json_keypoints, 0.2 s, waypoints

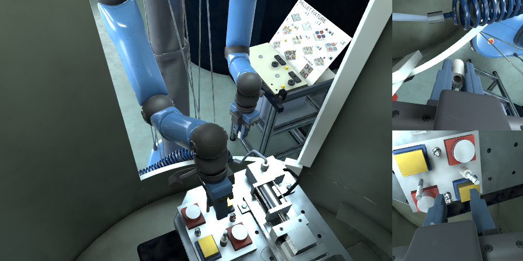R 635 -170 533, 24 2 -97, 97 -3 24, 36. L 359 84 387, 5 -3 -100, -98 -21 -4, 19. Base. Camera 916 -361 1252, -57 27 -78, 43 90 0
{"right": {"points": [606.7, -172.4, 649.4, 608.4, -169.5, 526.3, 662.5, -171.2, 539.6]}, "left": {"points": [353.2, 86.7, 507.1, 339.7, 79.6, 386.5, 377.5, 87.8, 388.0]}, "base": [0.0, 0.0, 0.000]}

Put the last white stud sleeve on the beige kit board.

{"right": {"points": [658.2, -171.4, 654.0, 644.0, -169.1, 531.7, 699.4, -171.2, 537.9]}, "left": {"points": [353.0, 86.5, 507.3, 344.5, 80.4, 386.9, 372.5, 86.4, 388.0]}, "base": [0.0, -0.1, 0.000]}
